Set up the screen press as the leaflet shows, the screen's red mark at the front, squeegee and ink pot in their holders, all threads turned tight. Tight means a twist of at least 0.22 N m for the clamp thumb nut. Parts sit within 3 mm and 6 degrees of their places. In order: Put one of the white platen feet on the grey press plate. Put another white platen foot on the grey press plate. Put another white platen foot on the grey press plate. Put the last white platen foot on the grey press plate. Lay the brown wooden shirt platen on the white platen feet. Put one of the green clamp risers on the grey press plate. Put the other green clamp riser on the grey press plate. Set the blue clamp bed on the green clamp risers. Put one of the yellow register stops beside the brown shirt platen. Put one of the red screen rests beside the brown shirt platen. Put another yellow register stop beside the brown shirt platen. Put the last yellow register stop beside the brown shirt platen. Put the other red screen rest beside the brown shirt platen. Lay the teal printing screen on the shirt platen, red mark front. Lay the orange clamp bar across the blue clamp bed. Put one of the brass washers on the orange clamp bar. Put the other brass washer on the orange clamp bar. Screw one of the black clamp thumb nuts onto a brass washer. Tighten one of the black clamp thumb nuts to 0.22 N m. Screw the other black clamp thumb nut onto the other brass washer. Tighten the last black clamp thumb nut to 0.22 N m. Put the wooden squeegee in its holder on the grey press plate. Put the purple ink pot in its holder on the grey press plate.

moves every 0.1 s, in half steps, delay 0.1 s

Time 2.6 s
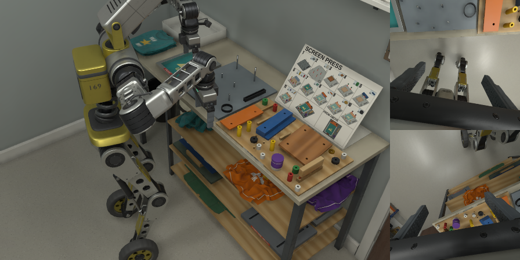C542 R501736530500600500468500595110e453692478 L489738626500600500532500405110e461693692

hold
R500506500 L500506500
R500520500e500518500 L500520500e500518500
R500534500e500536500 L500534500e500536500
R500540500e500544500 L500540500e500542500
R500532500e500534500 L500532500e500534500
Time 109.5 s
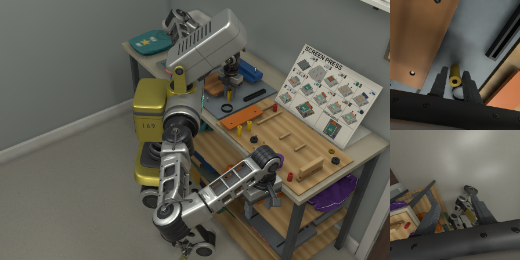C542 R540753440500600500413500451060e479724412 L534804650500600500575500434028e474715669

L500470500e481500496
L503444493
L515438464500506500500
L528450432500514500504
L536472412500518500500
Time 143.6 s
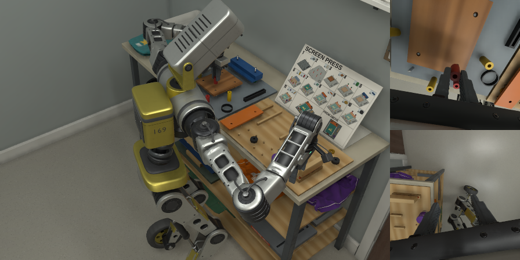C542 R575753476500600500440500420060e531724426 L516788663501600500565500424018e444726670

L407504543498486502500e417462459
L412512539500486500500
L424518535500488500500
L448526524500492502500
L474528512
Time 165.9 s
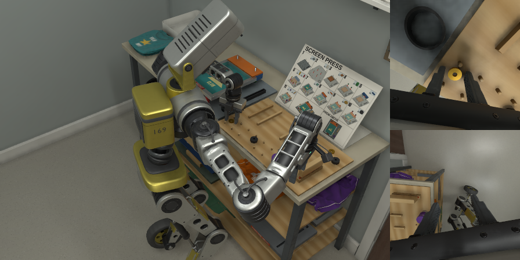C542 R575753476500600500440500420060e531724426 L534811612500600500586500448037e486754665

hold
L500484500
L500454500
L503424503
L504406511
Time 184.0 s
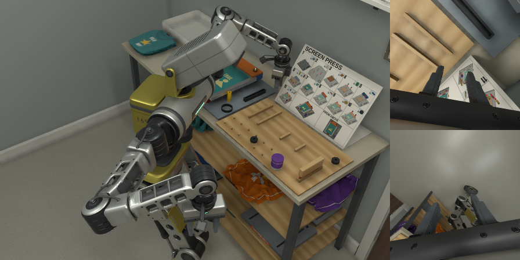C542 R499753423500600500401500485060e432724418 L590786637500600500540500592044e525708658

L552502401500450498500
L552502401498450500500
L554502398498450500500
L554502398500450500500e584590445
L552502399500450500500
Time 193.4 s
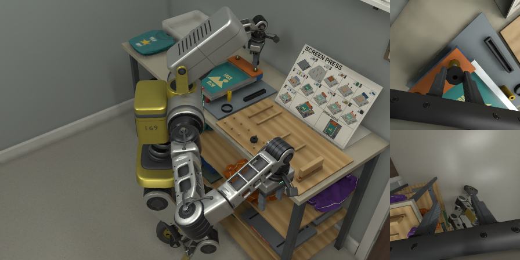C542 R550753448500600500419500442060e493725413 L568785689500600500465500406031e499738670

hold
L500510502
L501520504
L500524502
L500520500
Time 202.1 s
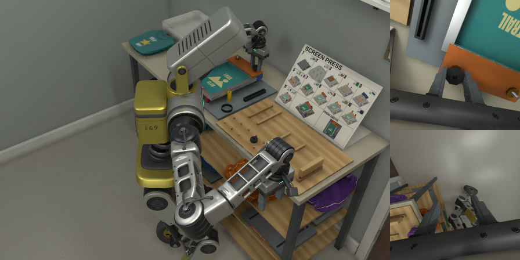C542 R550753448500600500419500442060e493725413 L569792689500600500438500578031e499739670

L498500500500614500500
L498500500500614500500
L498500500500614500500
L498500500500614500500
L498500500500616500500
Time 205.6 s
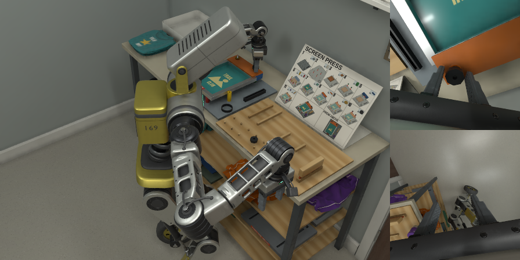C542 R550753448500600500419500442060e493725413 L569792689500600500494500600041e499739670

L500500500500384500500e498494500
L500500500500386500500
L500498500500386500500
L500502500500386500500
L500502500500386500500
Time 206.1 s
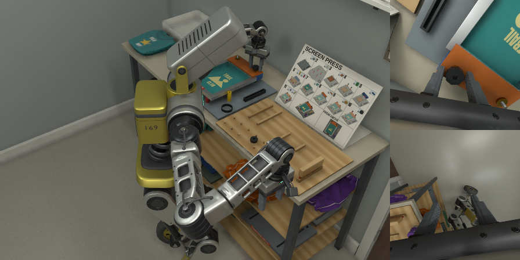C542 R550753448500600500419500442060e493724413 L569792689500600500410500543041e499739670

L500500500500386500500
L500498500500384500500
L500500500500384500500
L500500500500386500500
L500500500500386500500
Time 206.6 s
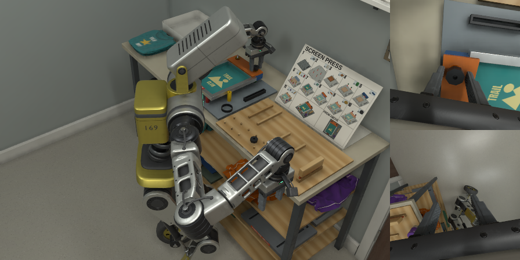C542 R550753448500600500419500442060e493724413 L569792689500600500418500443041e499739670

L500500500500394500500
L500500500500432500500
L500500500500474498485
hold
hold
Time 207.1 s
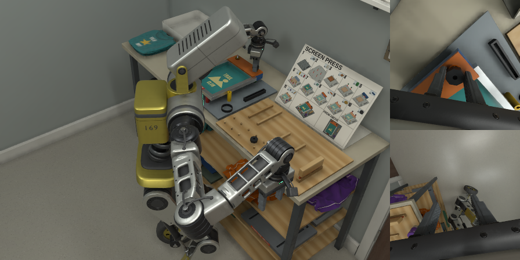C542 R550753448500600500419500442060e493724413 L569792689501600500467500406031e499740670

hold
hold
L500500500500500500495
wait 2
L500500500500548500500
L500500500500594500500
L500500500500614500500
L500500500500614500500
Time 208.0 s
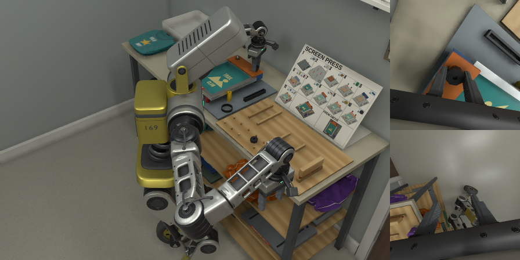C542 R550753448500600500419500442060e493724413 L569792689501600500437500422031e499739670

L500500500500614500500
L500500500502614500500
L500500500502616500500
L500500500500616500500
L500500500500614500500
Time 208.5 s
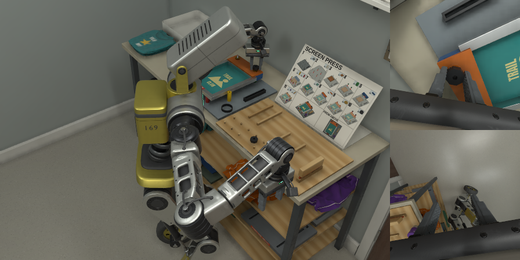C542 R550753448500600500419500442060e493724413 L569792689500600500401500516031e499739670

L500500500500614500500
L500500500500616500500
L500500500502616500500
L500500500502614500500
L500500500500614500500
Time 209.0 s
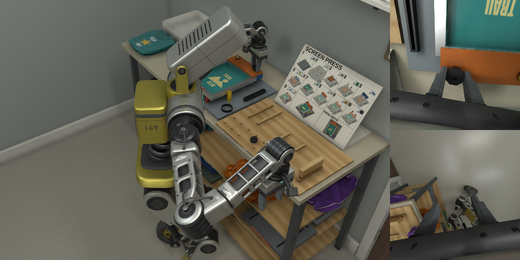C542 R550753448500600500419500442060e493724413 L569792689500600500466500594031e499739670

L500500500500616500500
L500500500500616500500
L500500500500614500500
L500500500500614500500
L500500500500614500500
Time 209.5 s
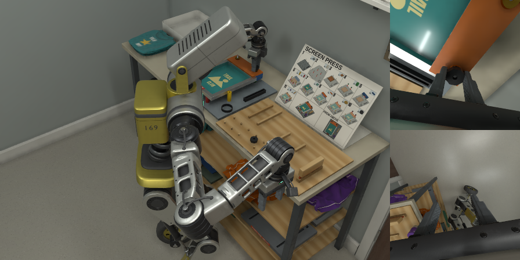C542 R550753448500600500419500442060e493724413 L569792689500600500565500576031e499738670

L500500500500616500500
L500500500500616500500
L500500500500614500500
L500500500500614500500
L500500500500616498500
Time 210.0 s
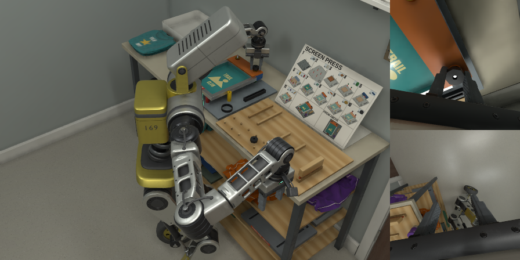C542 R550753448500600500419500442060e493724413 L569792689500600500598500481031e499738670

L500500500500616498500
L500500500500606500500
L500500500500568500500
L500500500500526500510
hold
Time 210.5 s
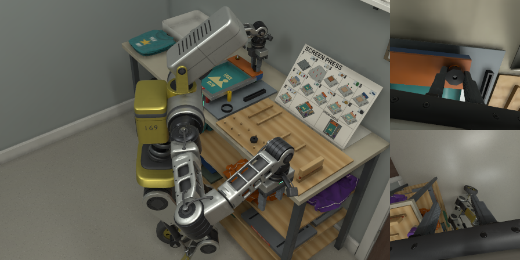C542 R550753448500600500419500442060e493724413 L569792689500600500544500410031e499738670

hold
hold
L500500500500492500500
L500500500500452500500
L500500500500410500500
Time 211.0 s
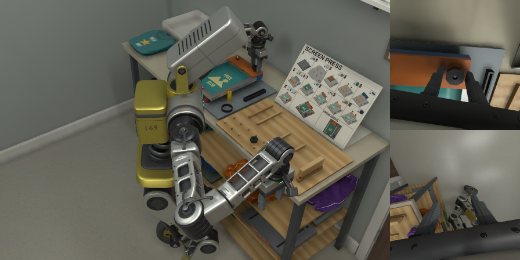C542 R550753448500600500419500442060e493724413 L569792689500600500548500412041e499738670

L500500500500390500500
L500500500500386500500
L500500500500386500500
L500500500500386500500
L500500500500386500500
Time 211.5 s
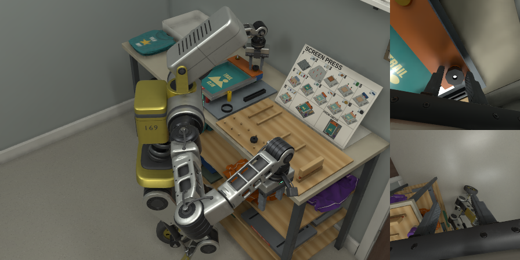C542 R550753448500600500419500442060e493724413 L569792689500600500600500494041e499738670

L500500500500386500500
L500500500500384500500
L500500500500384500500
L500500500500386500500
L500500500500386500500
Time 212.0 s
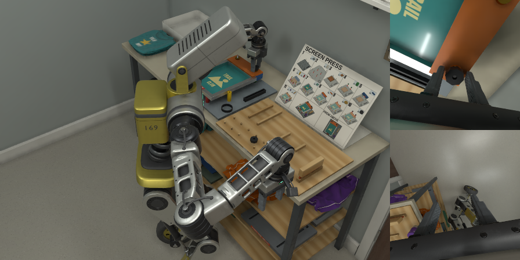C542 R550753448500600500419500442060e493724413 L569792689500600500554500584041e499738670

L500500500500386500500
L500500500500386500500
L500500500500386500500
L500500500500384500500
L500500500500384500500
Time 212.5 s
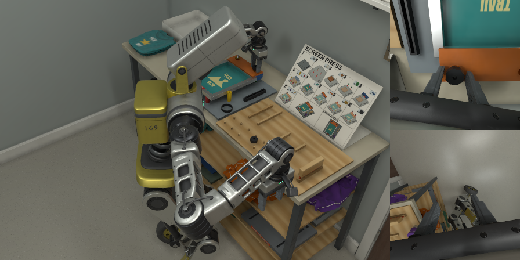C542 R550753448500600500419500442060e493724413 L569792689500600500454500589041e499739670

L500500500500386500500
L500500500500386500500
L500500500500386500500
L500500500500386500500
L500500500500386500500
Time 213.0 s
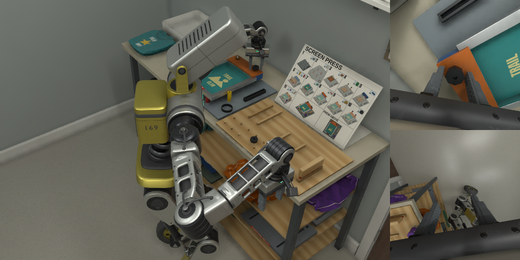C542 R550753448500600500419500442060e493724413 L569792689500600500400500503041e499740670

L500500500500384500500
L500500500500384500500
L500500500500386500500
L500500500498394500500
L500500500498432500500
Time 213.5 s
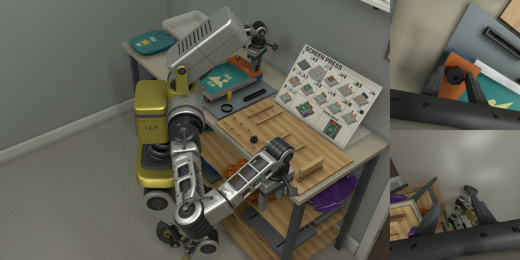C542 R550753448500600500419500442060e493724413 L569792689500600500448500415041e499740670

L500500500500474500485
hold
L500500500
hold
L500500500500502500495
hold
L500500500500500500500
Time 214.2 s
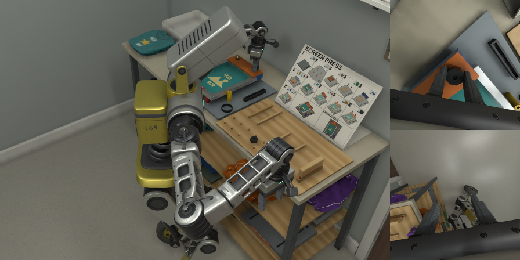C542 R550753448500600500419500442060e493724413 L569792689500600500466500406031e499741670

hold
hold
L500500500500546500500
L500500500500594500500
L500500500500614500500
L500500500500614500500
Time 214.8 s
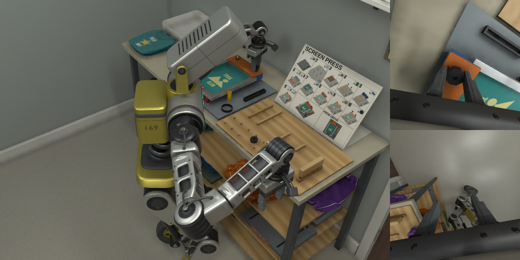C542 R550753448500600500419500442060e493724413 L569792689500600500429500429031e499740670

L500500500500614500500
L500500500500614500500
L500500500502614500500
L500500500500614498500
L500500500500614500500
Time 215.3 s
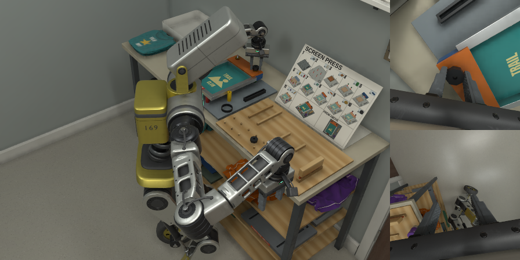C542 R550753448500600500419500442060e493724413 L569792689500600500403500526031e499740670

L500500500500616500500
L500500500500616500500
L500500500500614498500
L500500500500614498500
L500500500500614500500
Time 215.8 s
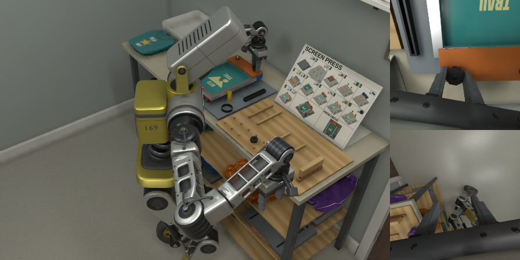C542 R550753448500600500419500442060e493724413 L569792689500600500475500597031e499739670

L500500500500614500500
L500500500500614500500
L500500500500616500500
L500500500500616500500
L500500500500614500500
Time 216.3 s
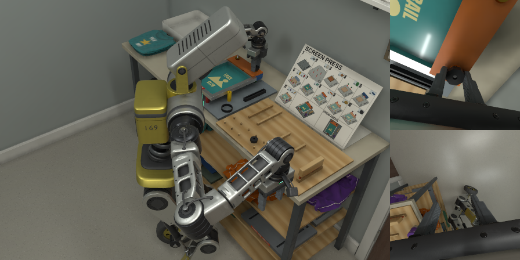C542 R550753448500600500419500442060e493724413 L569792689500600500572500569031e499739670

L500500500500614498500
L500500500500614498500
L500500500500614500500
L500500500502614500500
L500500500502616500500
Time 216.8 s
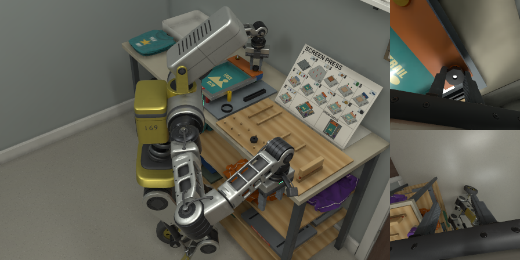C542 R550753448500600500419500442060e493724413 L569792689500600500596500472031e499738670

L500500500500616500500
L500500500500606500500
L500500500500568500500
L500500500500526500510
hold
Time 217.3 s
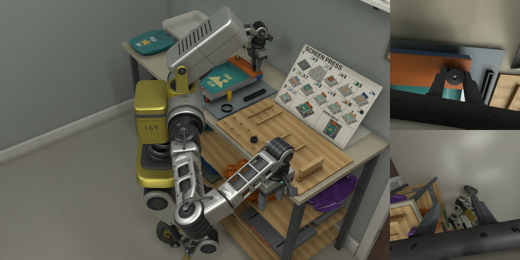C542 R550753448500600500419500442060e493724413 L569792689500600500544500410033e499738670

hold
hold
L500500500500492500500
L500500500500452500500
L500500500500410500500
L500500500500388500500
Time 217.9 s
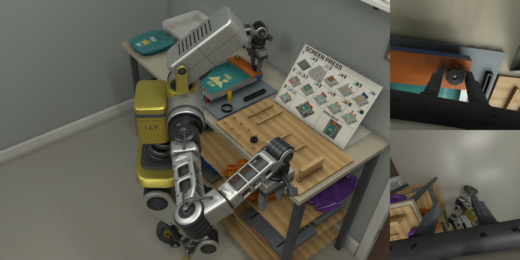C542 R550753448500600500419500442060e493724413 L569792689500600500556500417041e499738670

L500500500500384500500
L500500500500384500500
L500500500500384500500
L500500500500384500500
L500500500500384498500
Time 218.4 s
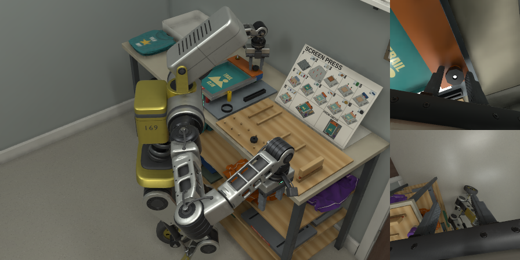C542 R550753448500600500419500442060e493724413 L569792689500600500600500507041e499738670

L500500500500384498500
L500500500500384500500
L500500500498384500500
L500500500498384500500
L498500500500384500500
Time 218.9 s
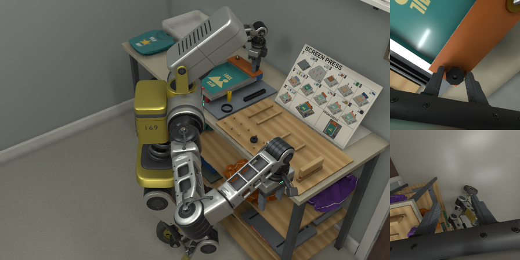C542 R550753448500600500419500442060e493724413 L569792689500600500542500591041e499739670

L500500500500384500500
L500500500500384500500
L500500500500384500500
L500500500500384500500e500494502
L500500500500384500500
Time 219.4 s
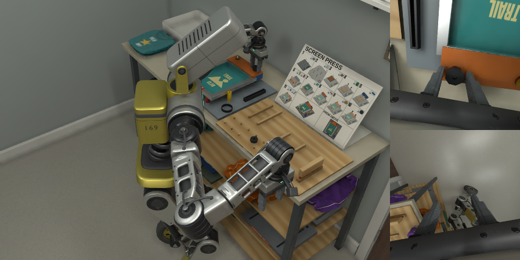C542 R550753448500600500419500442060e493724413 L569792689500600500440500580041e499739670

L500500500500384500500
L500500500498384500500
L500500500498384500500
L500500500500392500500
L500500500500432500500
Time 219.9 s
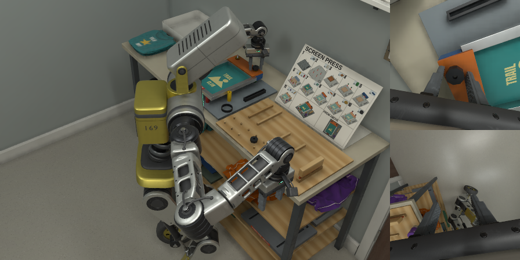C542 R550753448500600500419500442060e493725413 L569792689501600500401500486041e499739670

L500500500500474500482
hold
hold
hold
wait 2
L500500500500544500500
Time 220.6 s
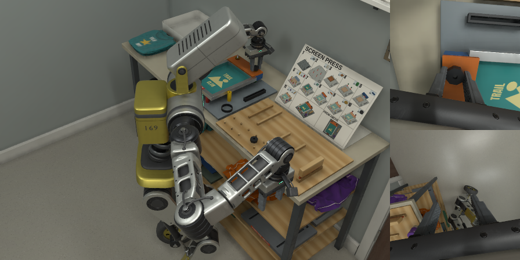C542 R550753448500600500419500442060e493725413 L569792689501600500410500456031e499739670

L500500500500586500500
L500500500500604500500
L500500498500604500500
L500500498502606500500
L500500498502606500500
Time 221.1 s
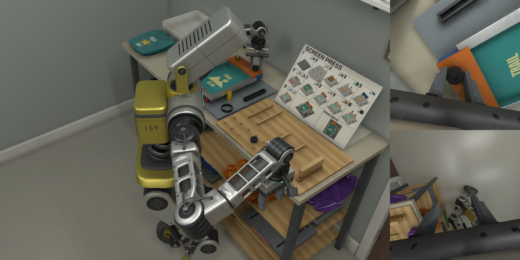C542 R550753448500600500419500442060e493725413 L569792689500600499403500524031e499739670

L500500500500606500500
L500500500500606500500
L498500500500606500500
L498500500500604500500
L498500500502604500500
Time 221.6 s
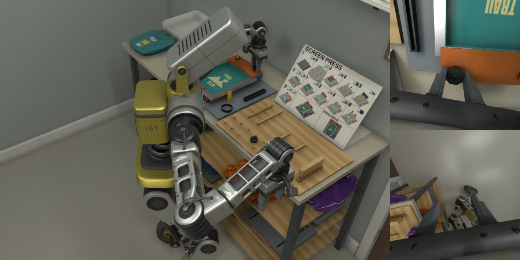C542 R550753448500600500419500442060e493725413 L569792689500600500466500594031e499739670

L498500500502602500500
L498500500500584500500
L498500500500562500500
L498500500500552500500
L498500500500550500500
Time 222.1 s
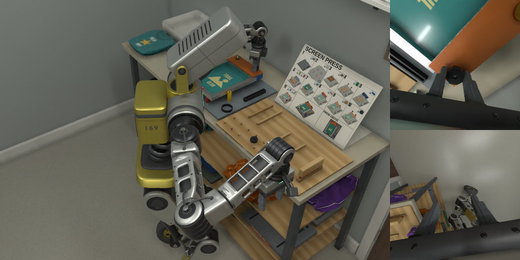C542 R550753448500600500419500442060e493725413 L569792689500600500544500590031e499738670

L498500500502550500500
L498500502502550500500
L498500502500550500500
L498500502500550500500
L498500502502550500500
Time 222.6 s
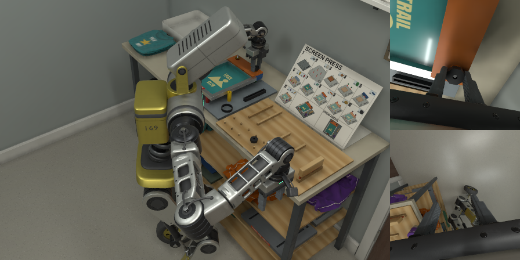C542 R550753448500600500419500442060e493725413 L569792689500600500580500560031e499738670

L498500502502548500500
L498500502500538500500
L498500502500524500500
L500500502500518500500
L500500502500518500500
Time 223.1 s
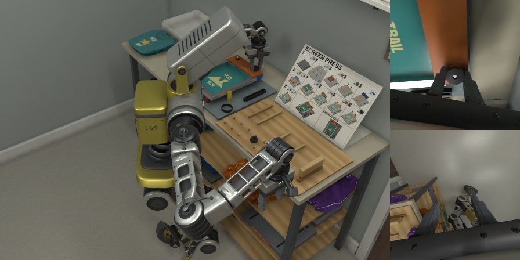C542 R550753448500600500419500442060e493725413 L569792689500600500596500528031e499738670

L498500502500518500500
L498500502500518500500
L498500502500518500500
L500500500500496500500
hold
